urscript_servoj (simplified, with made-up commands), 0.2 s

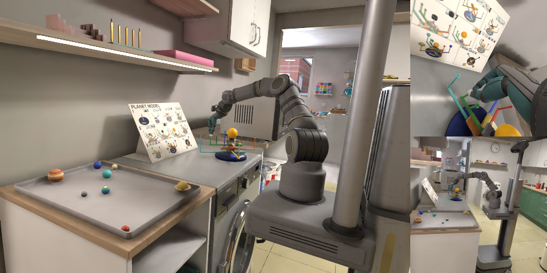R joints 60 43 38 69 -27 39 13, 557 -332 135, 6 9 -99, 83 -56 -1, 0, tips 12 33 104, 14 46 105, 5 37 60. Torso joints 524. Base. Camera -19 801 348, 47 -87 -18, -87 -48 5
servoj([1.0514, 0.7518, 0.6553, 1.2084, -0.4676, 0.6723, 0.2220])
rq_move(255)
set_thumb([0.012, 0.033, 0.104])
set_index([0.014, 0.046, 0.105])
set_middle([0.005, 0.037, 0.060])
set_torso([0.524])
set_base([0.000, 0.000, 0.0000])

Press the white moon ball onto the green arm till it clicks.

servoj([1.0351, 0.7365, 0.6525, 1.1911, -0.4632, 0.6958, 0.2396])
rq_move(241)
set_thumb([0.013, 0.027, 0.104])
set_index([0.013, 0.051, 0.105])
set_middle([0.005, 0.037, 0.062])
set_base([0.000, 0.000, 0.0001])
